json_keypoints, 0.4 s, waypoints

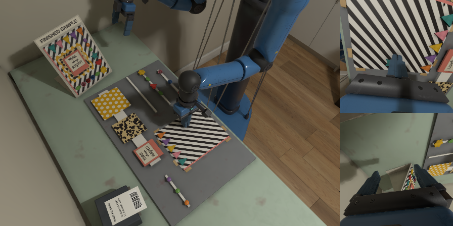R 396 -326 953, 37 0 -93, 0 100 0, 94. L 425 191 831, 9 9 -99, 100 0 9, 2. Base. Camera 768 560 1692, -32 -43 -84, -81 59 0
{"right": {"points": [351.5, -326.1, 1064.7, 396.4, -383.1, 953.4, 396.3, -269.1, 953.3]}, "left": {"points": [414.1, 179.4, 950.5, 435.6, 190.7, 832.5, 413.5, 190.6, 830.5]}, "base": [0.0, 0.0, 0.000]}

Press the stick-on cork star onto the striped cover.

{"right": {"points": [352.3, -325.9, 1064.7, 396.9, -383.1, 953.4, 396.7, -269.1, 953.1]}, "left": {"points": [415.4, 180.1, 945.6, 438.2, 190.6, 827.5, 412.2, 190.6, 825.4]}, "base": [0.5, 0.5, -0.001]}
